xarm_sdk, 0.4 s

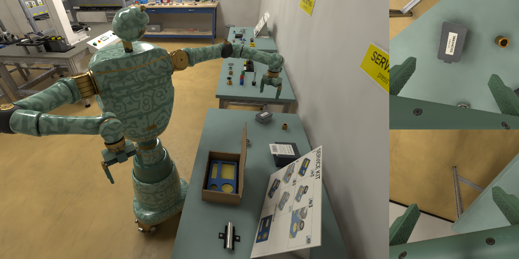R 426 -219 224, 22 0 -98, 0 100 0, 110. L 308 726 201, 1 0 -100, 100 -1 1, 110. Base. Camera 1027 -277 853, -67 41 -62, 55 83 -4
right.set_servo_cartesian([425.8, -219.1, 224.4, 179.9, 12.5, 179.9])
right.set_gripper_position(850)
left.set_servo_cartesian([308.1, 726.3, 201.3, 179.2, 0.3, 89.6])
left.set_gripper_position(850)
base.move(0.0, 0.0, 0.0)

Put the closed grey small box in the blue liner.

right.set_servo_cartesian([425.5, -219.5, 224.4, 179.8, 12.5, 179.9])
left.set_servo_cartesian([307.9, 726.2, 202.0, 179.2, 0.3, 89.6])
base.move(16.9, -9.4, 0.4)
